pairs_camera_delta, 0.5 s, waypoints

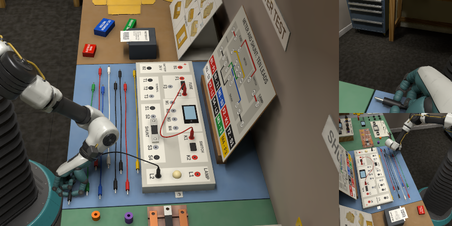R -296 252 1360, 0 98 21, -100 0 -1, 0, tips 18 36 105, 19 57 107, 7 44 70, -10 41 62, -21 39 56. Base. Camera 1131, 3 -72 -69

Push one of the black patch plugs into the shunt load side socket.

position x=+1 y=-15 z=-15 rotation rx=-2.5 ry=-1.2 rz=+3.2 thumb thumb_x=+1 thumb_y=+3 thumb_z=-1 index index_x=+0 index_y=-4 index_z=-1 middle middle_x=+0 middle_y=+0 middle_z=-5 ring ring_x=+0 ring_y=+1 ring_z=-5 little little_x=+0 little_y=+1 little_z=-3 | base forward=+0 left=+0 turn_left=+0.0
